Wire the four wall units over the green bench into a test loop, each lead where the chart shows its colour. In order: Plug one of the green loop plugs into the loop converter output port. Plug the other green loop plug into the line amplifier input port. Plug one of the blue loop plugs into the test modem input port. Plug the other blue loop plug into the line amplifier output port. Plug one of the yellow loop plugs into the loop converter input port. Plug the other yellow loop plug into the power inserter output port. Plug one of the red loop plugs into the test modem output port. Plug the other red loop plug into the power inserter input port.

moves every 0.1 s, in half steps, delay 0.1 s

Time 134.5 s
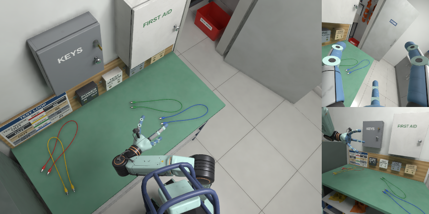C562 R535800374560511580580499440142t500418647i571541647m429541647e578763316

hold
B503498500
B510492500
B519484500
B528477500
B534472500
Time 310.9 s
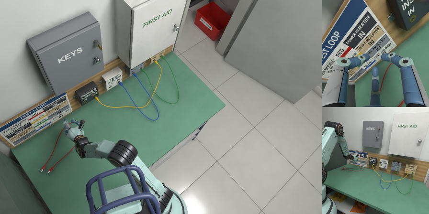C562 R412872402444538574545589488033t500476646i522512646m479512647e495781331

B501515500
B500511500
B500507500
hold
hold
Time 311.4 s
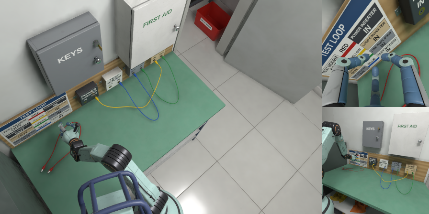C562 R407872399444538574545589489033t500476646i522512646m479512647e491781328

hold
hold
hold
hold
hold
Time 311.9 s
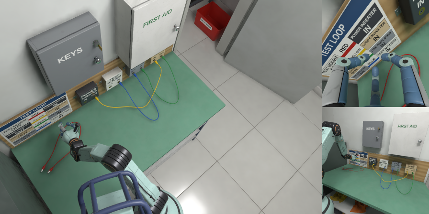C562 R407872399444538574545589488033t500476646i522512646m479512647e491781328

Ri499500500m502499500
R502496498498496494500t500503499i496498499m505497498
R504492494496492488500t500511496i486492494m515492493
R507490486493488482500t500504499i495497498m506497498
R509492480491484478500t500510496i487493494m513493494
R513494471491480476500t500495503i506504504m492504504
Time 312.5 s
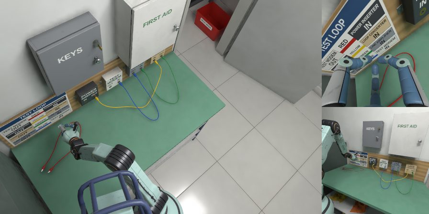C562 R409871396444548567556582489014t500483644i513507643m489507643e496777326

R515498463489478476500i507504504
R516502457487474476500
R514506455487472476500
R512512453487472478500
R510514452487470480500
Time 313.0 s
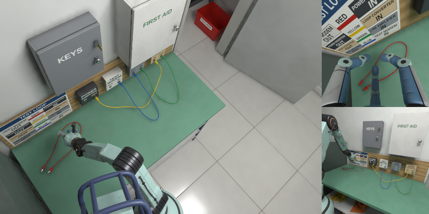C562 R413873384442566548574567497028t500478647i519511647m481511647e504772322

R508516454487468480500
R506520456485468483500
R500522460485468485500
R496522462485468487500
R492524462485466487500
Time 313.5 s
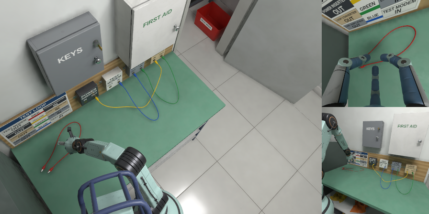C562 R414879371443580522582555513028t500478647i519511647m481511647e505772323

R491526466486466489500
R487528471484466493500
R485530475484466495500
R481530479484466497500
R477532481484466499500
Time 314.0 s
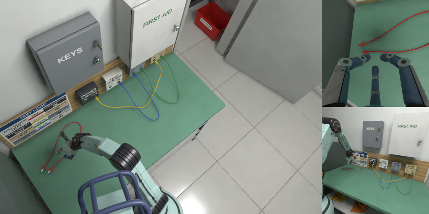C562 R410887363448585493579552532028t500478647i519511647m481511647e498777329

R475534485484466501500
R476534489484466505500
R474534491482466507500
R474534493482468509500
R474536493484470513500
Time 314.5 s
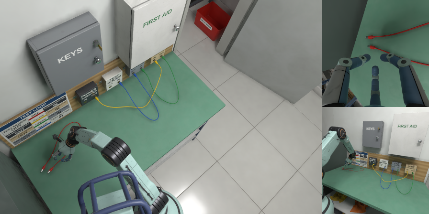C562 R404896358452580464564560547028t500478647i519511647m481511647e487791340

R476536493485470515500
R480534495485470515500
R482532495485474517500
R486526495489480514500
R490522494490484512500
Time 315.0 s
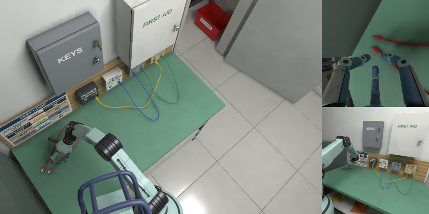C562 R398904356454567442543574552028t500478647i519511647m481511647e479807350

R496514496492490508500
R498508498496494504500
R498504498498496502500
hold
hold
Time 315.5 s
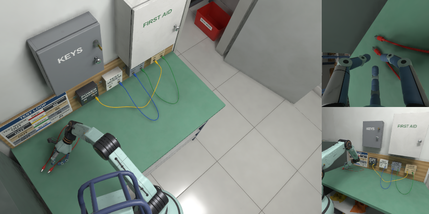C562 R397907355456563437537577552028t500478647i519511647m481511647e477812352

hold
R490504490
R481510479500498500500
R475514469500496500500
R475516469
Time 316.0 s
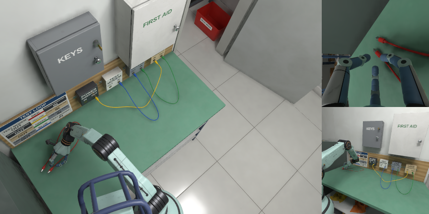C562 R394908351456563436536578552028t500478647i519511647m481511647e474813350

R481522475500498500500
R487528482
R494528490
R498526496
R498526500
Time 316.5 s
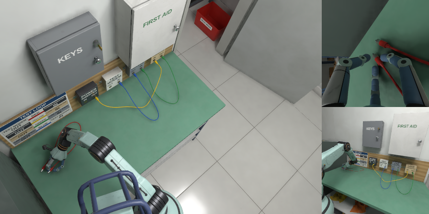C562 R391915347457563435535578552028t500478647i519511647m481511647e471818350

R498530500
R500534498i501504501m500504501
R498536496t500506500i497505502m505505502
R498532494i497507503
Rt500501500i497509504m505510503
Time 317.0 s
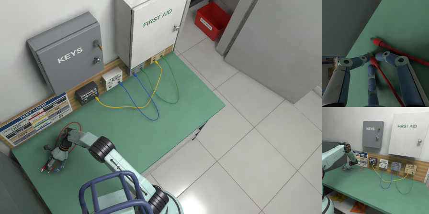C562 R391918348456563436535578552021t500479648i517498643m482497644e470821351

Ri496509503m506509503
Ri495509503m506509503
Ri495509503m506509503
Ri495509503m501512502
Rt500505498i496510501m505510501
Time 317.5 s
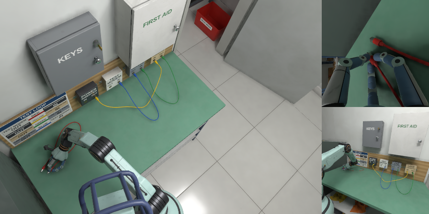C562 R391918348456562435534578552019t500477648i513495644m486495644e470821351

Rt500508497i493508499m509508499
hold
R496520492t500508497
R496512492
R498502492
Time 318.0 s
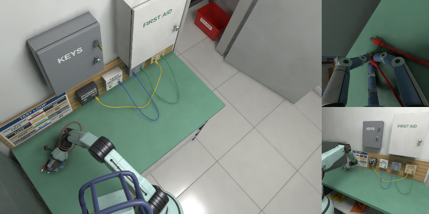C562 R391918348456563435535578552016t500479646i513497644m487496644e470821350

R498486494t500508497i491506499m510506498
R498472496i490503498m510503497
R498464498t500505498i488500495m511500495
R500468500m512498495
R500476500
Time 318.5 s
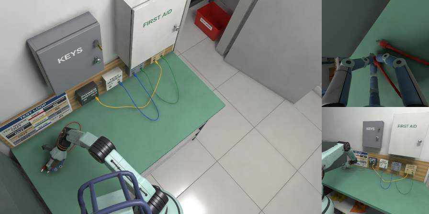C562 R391911347457563436535577552010t500488643i513503646m488502646e472816349

R500484500
hold
Rm512498494
hold
hold
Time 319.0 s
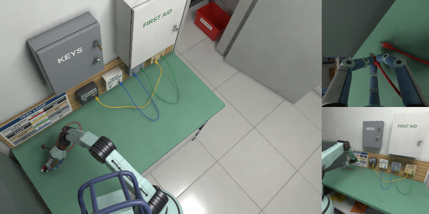C562 R391909347457563436535577552009t500488643i513503646m488502646e472814348

R520492493498504498500
R539482486494510494500
R559472484492516490500
R574468487489520486500
R586464495489526486500
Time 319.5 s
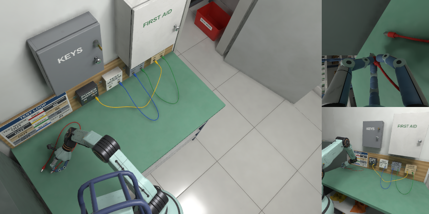C562 R403904344454562437546578543009t500488643i513503646m488502646e480802347

R596462502489530486500
R599462514492534488500
R595464524494536490500
R587468533496536490500
R584470539498538490500m512499495
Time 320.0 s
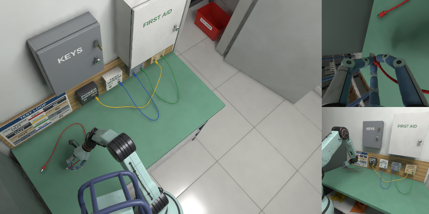C562 R427894349441563450563575520009t500488643i513503646m488502646e498784342

R580474547500538492500
R576476551502536494500
R572478555504536496500
R568478559504538496500
R569480565506538496500
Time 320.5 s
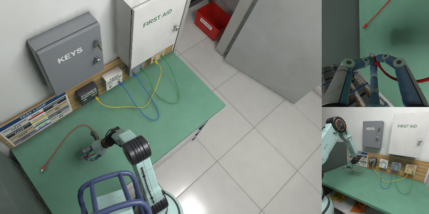C562 R448888363430567475570572497009t500488643i513503646m488502646e514774336

R567482567506538496500
R565482573508538496500
R563482578508538498500
R561484584508536498500
R560486590510536498500
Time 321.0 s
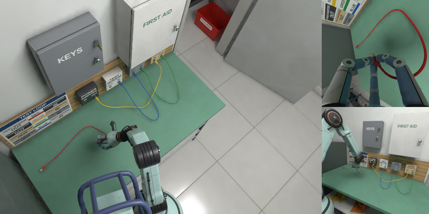C562 R465883384428569504566571477009t500488643i513503646m488502646e522770331

R556486594510536498500
R554488594510534498500
R550490596508532500500
R544492600508530500500
R538496603510528500500
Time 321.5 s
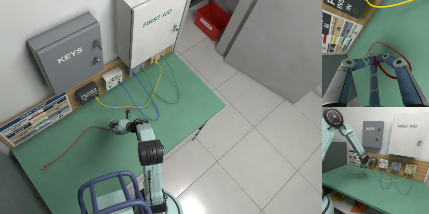C562 R480880411434568531558573463009t500488643i513503646m488502646e526771335

R532496605510526500500
R526500609510526500500
R518504609508524502500
R506508608508522502500
R494512610510520504500
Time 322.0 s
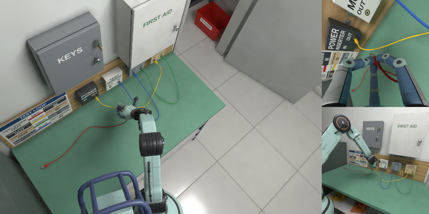C562 R486880440442565549548576456009t500488643i513503646m488502646e526778348

R480516605508516504500
R470520595508514504500
R465520575506512504500
R468518555504508504500
R473512537504504504500
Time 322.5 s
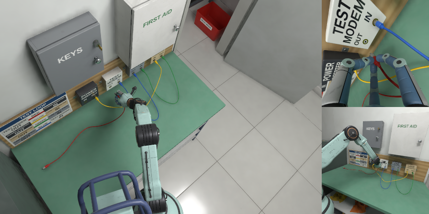C562 R480885463446560559540580455009t500488643i513503646m488502646e522790361

R481508523504502502500
R488504512
hold
R496500502
hold
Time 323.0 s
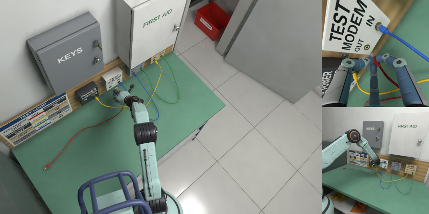C562 R477886466446559560539581456009t500488643i513503646m488502646e521793363

hold
Rm512499494
hold
hold
hold
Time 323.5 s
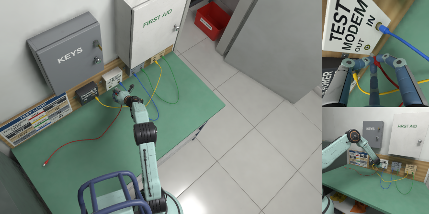C562 R477886466446559560539581456009t500488643i513503646m488502645e520793363

hold
hold
R496500508
R493500514500502500500i487497494m513499494
R491500516
R489498516
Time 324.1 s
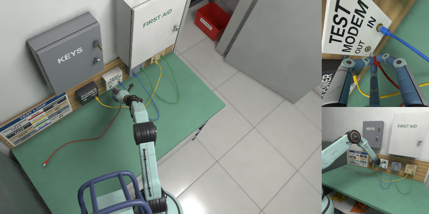C562 R476886469447559561539581456009t500488643i513503646m488502645e520794364

R491498514
R492500510
R492500508
R492500508
hold
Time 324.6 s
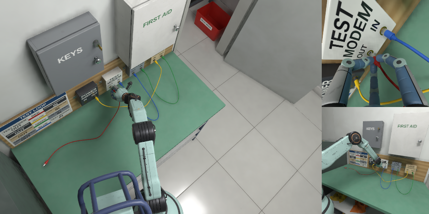C562 R473886472447559561539581456009t500488643i513503646m488502645e519796366

R496500502t500501499m513497494
hold
R498500502t500501500
hold
hold
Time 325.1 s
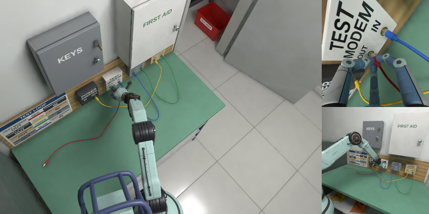C562 R473886472447559561539581456009t500489643i513503646m488502645e519796366

R496500506t500502499i486496493m514497493
R494500508i485496492m515496492
R492500508t500502499i484495492
R490500508
R490500508
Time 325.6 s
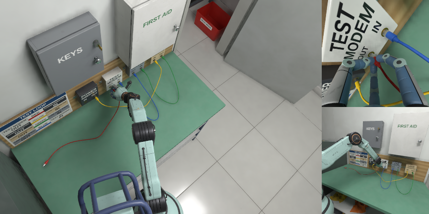C562 R473886473447559561539581456008t500490642i513503645m488502645e518797366

hold
R492502506500500500500i485495492
Ri488496495m512497495
Rt500501500i496499499m504499499
Rt500499500i501501500m499501500
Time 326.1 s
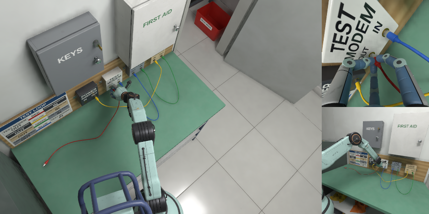C562 R472885473447559561539581455008t500491642i513503646m488502645e518797366

Rt500496501i503502500m497502500
Rt500493501i504503500m496503500
Rt500492502i507506500m492507500
Rt500492503i505506501m494507501
Rt500493503m496506501
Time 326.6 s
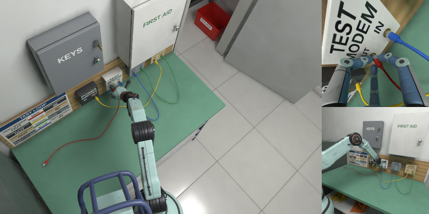C562 R472886474447559561539581456023t500482644i519509646m481508645e518797367

R500502500500500502500
R502506496510500510500t500497501i500502500m499502501
R508510492521500517500i500501500
R510510494525502519500
R512510496525502517500
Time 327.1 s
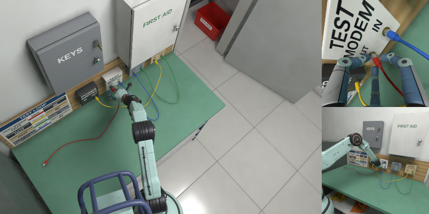C562 R472887472442546567530589465030t500477646i520511646m480511647e519799368

R508506498516502511500
hold
hold
hold
R502502498
Rt500505500i496498500m505498500
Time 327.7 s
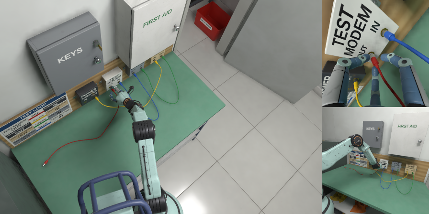C562 R473888472440538571525593472030t500477646i520511646m480511647e519800369

R502502498
Rt500505500i496498500m505497500
Rt500505500i496498500m505497500
Rt500505500i496498500m505497500
Rt500505500i496498500m505497500
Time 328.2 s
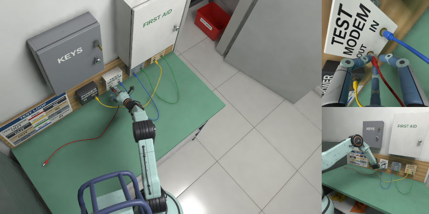C562 R474888472440538571525593472018t500483647i515509647m485508647e519800369

Rt500499500i496497500m501499499
Ri496497500
Ri496497500
Ri497499500
Rt500508497i492496496m509495496
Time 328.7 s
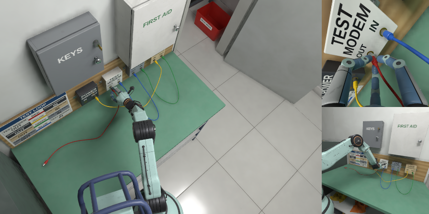C562 R474888472440538571525593472015t500483647i511506647m486508647e519800369

Rt500514493i485492490m518490490
hold
Rm516491491
Rt500511495
hold
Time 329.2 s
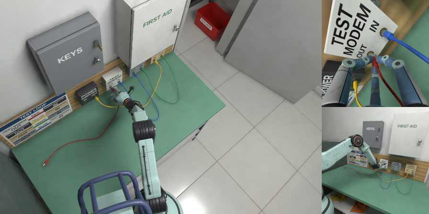C562 R474888472440538571525593472010t500486646i509505646m487507646e519801369

hold
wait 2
R500498502t500516492i480490486m522488486
R498494502t500517491i479489485m523487484
R496496506m524487484
R492500508
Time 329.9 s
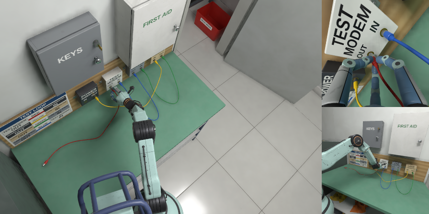C562 R474887472440538571525593472009t500486646i509505646m488507646e519800369

R490502510t500518490i476487482m526485482
R486500513t500520488i473486478m528482478
R487500515t500522487i470484475m531481475
R487498517m531480475
R489502514
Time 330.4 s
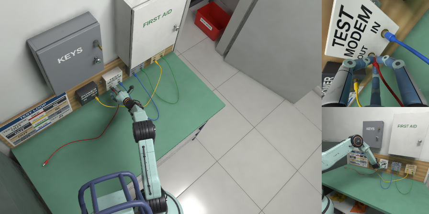C562 R473887474440538570525592471009t500488645i509505645m488508646e519801370

R490506510t500522487i471483476m530481476
R488504508
R486502507
R488502508
R490502508
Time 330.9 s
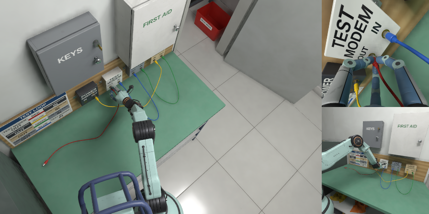C562 R472887473440538571525593471008t500488645i509505645m488508646e519801370

R496502506
R500500502
R502500498
R502500498
R502500498
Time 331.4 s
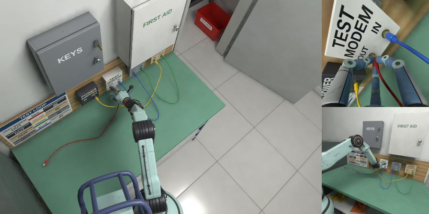C562 R473887473440538571525593472009t500487645i509504645m488508646e519801370

Rt500523485i471485476
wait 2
R500500500t500512494i484492490m517490490
R498500502t500500501i500499500m501500500
Rt500498500i502501500m498501500
R500498502t500496500i503502500m497502500
R502492498t500490500i510506500m492504500
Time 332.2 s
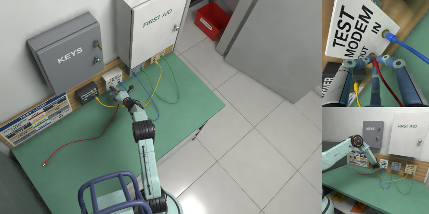C562 R473887473440538571525593472014t500485646i512506646m486509647e519801370

R508484492t500489500i511507500m491504500
R515474481500502500500t500493501i508505501m493503500
R519468475500504500500m498501500
R527464467498504498500
R533464463498504498500m501499500
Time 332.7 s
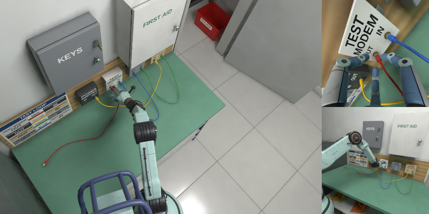C562 R477880468442538572525592471034t500475647i521512647m478513647e521793364

R532468461498504498500
R529476467498504500500
R521482475498504500500
R513490483
R508494490
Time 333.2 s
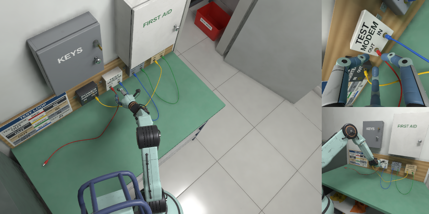C562 R484874460445540573524592469033t500475647i521512647m479512646e524785356

R506496494498500500500
hold
hold
hold
R500496494502492498500t500503499i496498499m503498499
R497492482502484498500t500509497i488494495m510494496
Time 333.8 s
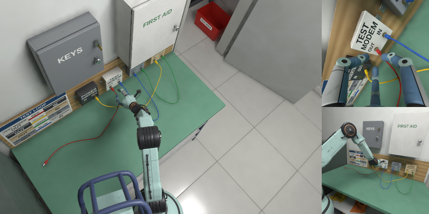C562 R485873459444540573525592468033t500475647i521512647m479512646e524784355

R488492460500478500500t500504499i494497498m505497499
R476496439498474498500t500509497i489494495m511494495
R463502423494468498500t500496502i506503503m495503503
R450508412492464498500
R444512410490464498500m493504503
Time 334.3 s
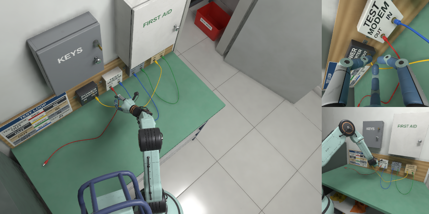C562 R478873443429542557533591473017t500482645i514508644m486508645e525780350

R438514410490464500500
R435516415490464500500i501501500
R431518417488462498500
R427520419490462498500
R427520423492462500500
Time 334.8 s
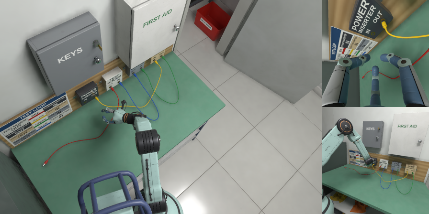C562 R461877419416547527542588478028t500477647i519511647m481511646e521780349

R423522427492460500500
R421522431492460500500
R421524435494460500500
R421522437496460500500
R422522441496460500500
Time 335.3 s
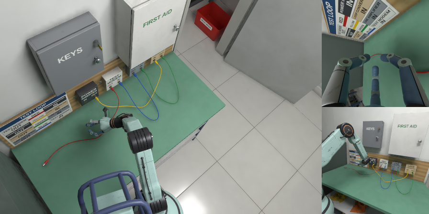C562 R440883399413548493549587489028t500477647i519511647m481511646e511786353

R420524447498462500500
R420524449500462500500
R420526451502462500500
R420526455504462500500
R420526457506462500500
